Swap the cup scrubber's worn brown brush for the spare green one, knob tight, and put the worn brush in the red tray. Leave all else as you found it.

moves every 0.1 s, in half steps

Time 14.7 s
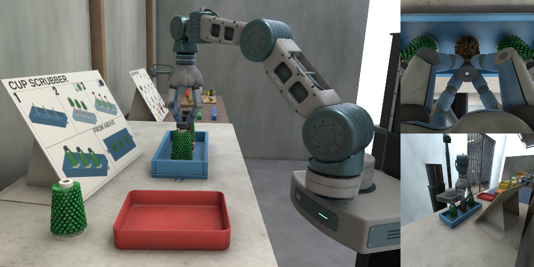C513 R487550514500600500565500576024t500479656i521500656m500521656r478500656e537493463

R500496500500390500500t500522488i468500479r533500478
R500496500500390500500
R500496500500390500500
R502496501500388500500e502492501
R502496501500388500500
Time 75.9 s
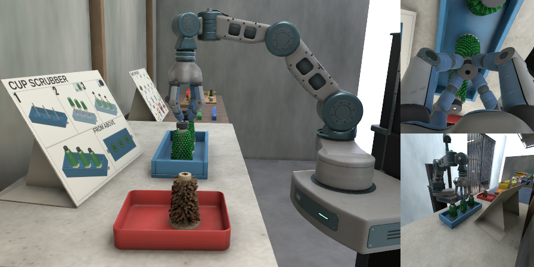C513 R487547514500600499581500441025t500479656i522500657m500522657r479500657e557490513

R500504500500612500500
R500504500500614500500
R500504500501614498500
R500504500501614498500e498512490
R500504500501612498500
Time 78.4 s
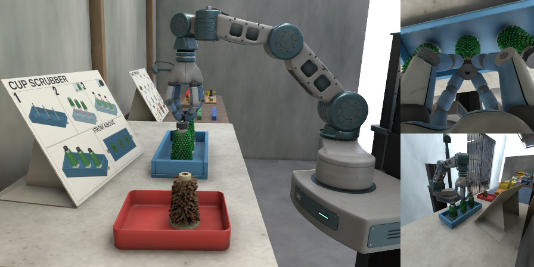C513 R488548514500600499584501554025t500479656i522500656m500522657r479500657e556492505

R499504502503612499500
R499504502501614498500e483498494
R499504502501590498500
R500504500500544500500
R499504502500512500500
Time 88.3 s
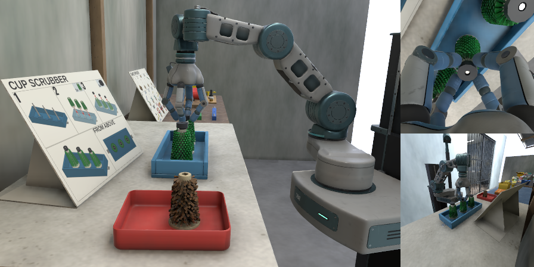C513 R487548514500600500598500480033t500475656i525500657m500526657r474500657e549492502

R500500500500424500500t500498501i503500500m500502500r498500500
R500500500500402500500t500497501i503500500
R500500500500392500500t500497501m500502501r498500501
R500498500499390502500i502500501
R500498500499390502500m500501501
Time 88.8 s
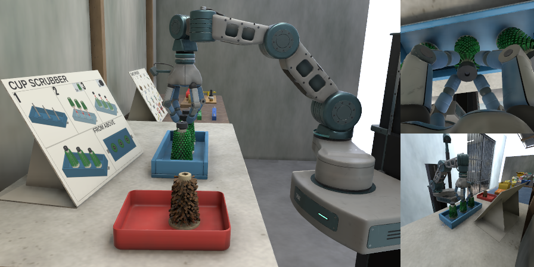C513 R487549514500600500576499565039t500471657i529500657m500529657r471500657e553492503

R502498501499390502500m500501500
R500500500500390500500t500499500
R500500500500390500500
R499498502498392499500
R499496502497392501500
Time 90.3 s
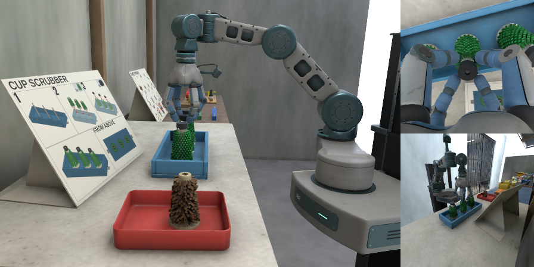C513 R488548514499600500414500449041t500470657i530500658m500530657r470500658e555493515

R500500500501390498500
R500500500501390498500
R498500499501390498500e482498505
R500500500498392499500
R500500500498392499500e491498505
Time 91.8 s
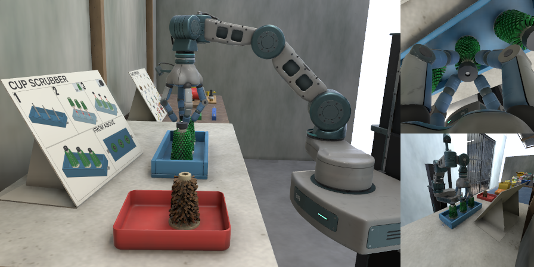C513 R487549514500600500597500524041t500470657i530500658m500530657r470500658e549492517

hold
hold
hold
Rt500504500i494500500m500495500r505500500
hold
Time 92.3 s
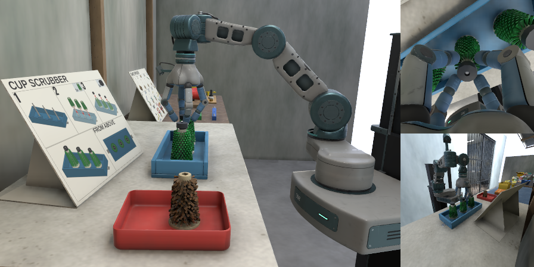C513 R487549514500600500597500524037t500472657i527500658m500528657r473500658e549492517

Rt500504500i494500500r505500500
R500498500500502500500t500504500i495500500m500495500r505500500
R500498500500512500500t500504500m500495500r504500500
R502500501500528500500t500499500i498500499m500499500r502500499
R500500500500562500500t500504498i490500495m500492496r510500495
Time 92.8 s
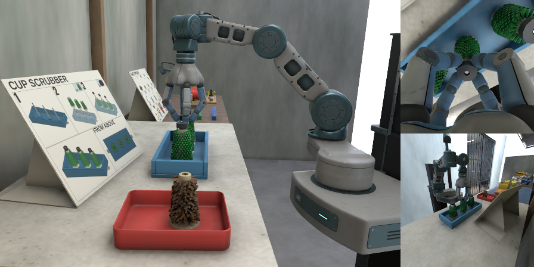C513 R488548514500600500600500508029t500475657i523500658m500523658r476500658e550492517

R500500500500592500500t500510495i481500491m500484492r519500491
R500500500500608500500t500516492i474500485m500476486r527500485
R500498500500612500500t500517491i471500482m500472483r530500482
R500498500502612501500i470500481
R500498500502612501500t500517491i469500481m500471483r531500481
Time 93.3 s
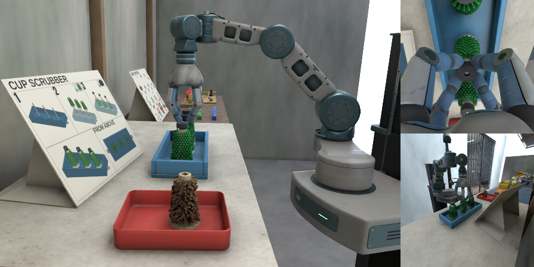C513 R488549514501600500561500420024t500479656i521500657m500521656r478500657e554492515

R500496500501612503500t500518491i468500480m500470482r532500480
R500496500499612502500t500518490i468500479m500470481r533500479e521500483
R500498500500612500500
R498498499500612500500
R498496499502612501500
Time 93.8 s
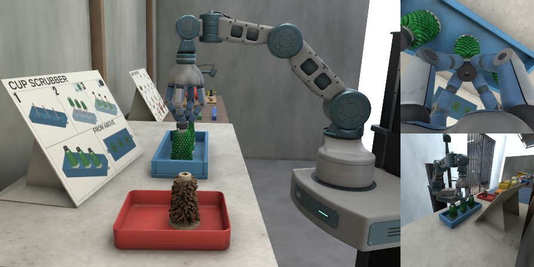C513 R488549514500600500462500408024t500479655i521500657m500521656r478500657e558492511

R499496502502612501500i467500478m500469480
R499496502500612500500e501504494
R499496502500612500500r534500478
R499496502500612500500
R499496502500612500500e500474500
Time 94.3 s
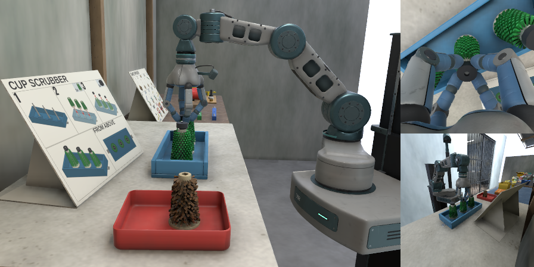C513 R488549514500600500401500487024t500479655i521500657m500521656r478500657e559492508

R499498502500612500500
R499496502500612500500e499486502
R501496503500612500500
R501496503500612500500
R501496503500612500500e499512497
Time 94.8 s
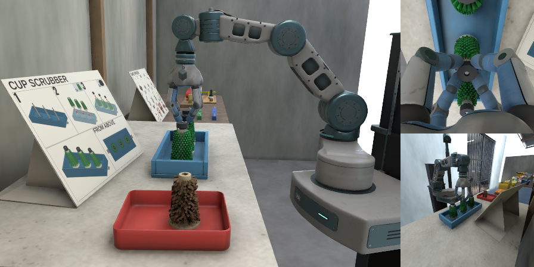C513 R487549514500600500438500579024t500479655i521500657m500521656r478500657e559490508

R501496503500612500500
R502496501500612500500t500519490i466501477r534501478
R502498501500612500500
R502498501500612500500
R502498501500612500500
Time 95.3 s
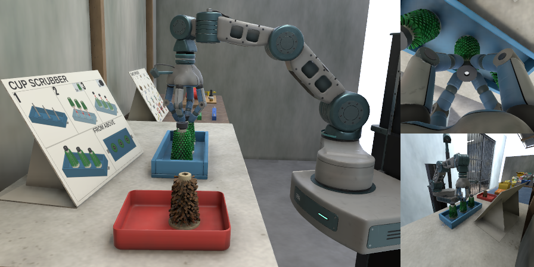C513 R487549514500600500537500593024t500479655i520500657m500521656r478500657e557493505

R502498501502612501500
R502498501502610501500
R500496500500610500500
R500496500500612500500
R500498500501612498500i467501478r534501478
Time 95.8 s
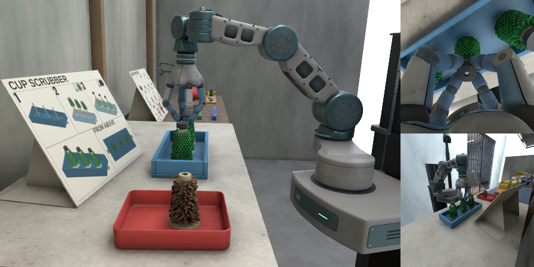C513 R488549514500600499599501515024t500479655i520500657m500521656r478500657e552493503

R500498500501604498500e484492497
R500496500501564498500
R500496500502522501500
Rt500516492i469501481m500472483r531501481
R500496500500500500500t500517491i468501479m500471482r533501479
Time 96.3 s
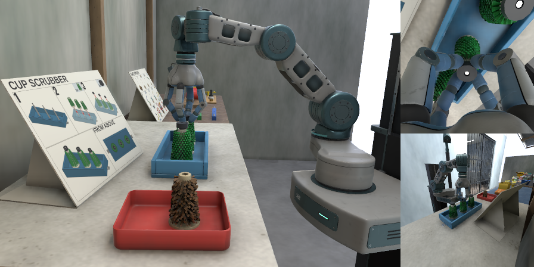C513 R488549514500600500597500475024t500479655i520500657m500521656r478500657e550493502

Rt500516492i469501480m500472483r531501480
Rt500517491i468501479m500471482r533501479
Rt500514493i474501484m500476486r527501484
Rt500505498i491500496m500491496r510500496
Rt500499500i501500500m500501500r499500500
R500498500500498500500t500497500i503500500m500503500r497500500
R500498500500494500500t500496500i504500500m500504500r496500500
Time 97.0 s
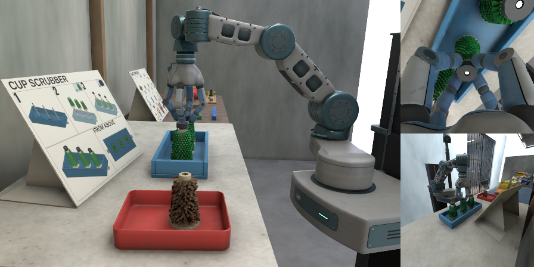C513 R488549514500600500597500476029t500476656i523500657m500524657r476500658e550493502

R500498500500476500500
R501500498500452500500t500499500i505500500m500502500r497500500
R501500498500424500500t500498501m500503500r497500500
R500500500500402500500t500497501i504500500
R502500501500392500500t500497501m500503501r498500500
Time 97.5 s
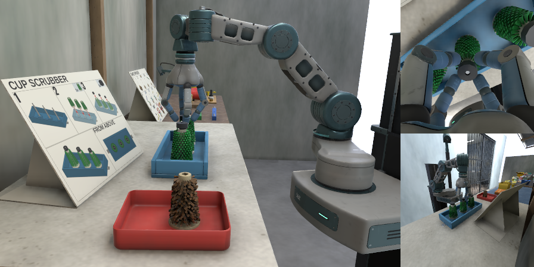C513 R487549514501600500596499529037t500472657i529500657m500528657r471500657e552492503

R502500501499390502500
R500498500499390502500
R500498500500390500500
R498498499498390499500
R500500500497392501500
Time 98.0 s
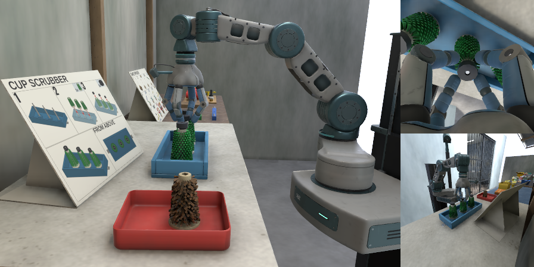C513 R488549514501600501524499597040t500471657i530500657m500530658r470500657e557491505

R499498502499392502500t500499500
R500498500500390500500
R497498501500390500500e504502506
R499498502498390499500
R500496500500390500500
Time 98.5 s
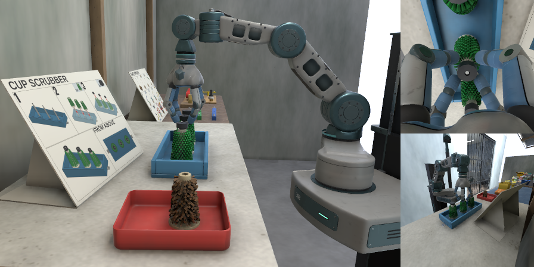C513 R488549514500600500430500571041t500470657i530500657m500530658r470500657e559491507

R499498502500392500500
R500500500500392500500
R501502498500390500500
R500502500500390500500
R500502500500390500500e503496499
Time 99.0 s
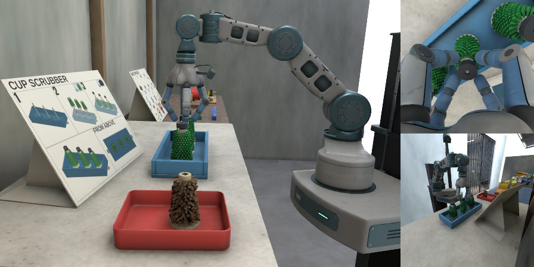C513 R487549514500600500403500477041t500470657i530500657m500530658r470500657e558493511

R500502500498390499500
R501500498500390500500e504486491
R500500500500392500500
R503498497502390501500e504486491
R499496502502390501500e502484490
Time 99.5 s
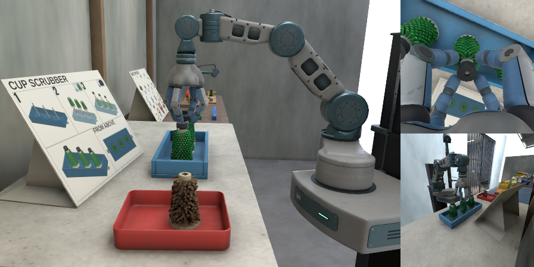C513 R488549514500600499469499405041t500470657i530500657m500530658r470500657e559490510

R498498499502390501500
R500498500500390500500e498500495
R500500500500390500500e501500498
R501500498500390500500e500504500
R500502500500390500500
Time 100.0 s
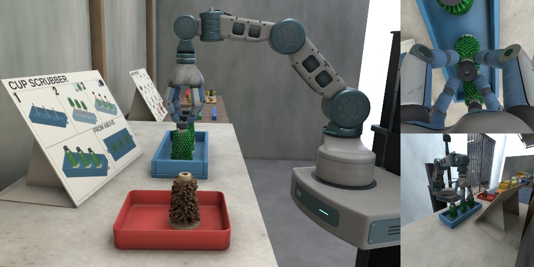C513 R488549514500600499556500417041t500470657i530500657m500530658r470500657e559489509

R498498499502390501500
R500498500502390501500e486518522
R502502501500390500500
R499502502498398499500
R503500499498436499500
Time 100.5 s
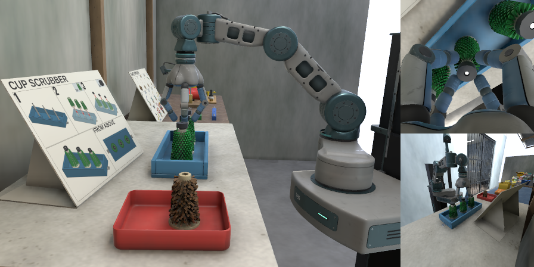C513 R487549514500600501599500514041t500470657i530500657m500530658r470500657e556493514

R501502498498476499500
Re489498510
R500500500
hold
hold
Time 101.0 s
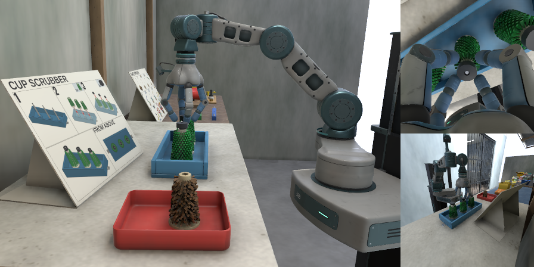C513 R488549514500600500597500524041t500470657i530500657m500530658r470500657e554493515

Rt500505500i496500500m500495500r505500500
Rt500509500
R500500500500502500500t500504500i496500500m500495500r505500500
R500500500500504500500t500504500i496500500m500495500r505500500e492500503
R500502500500512500500t500499500i496500500m500496500r504500500
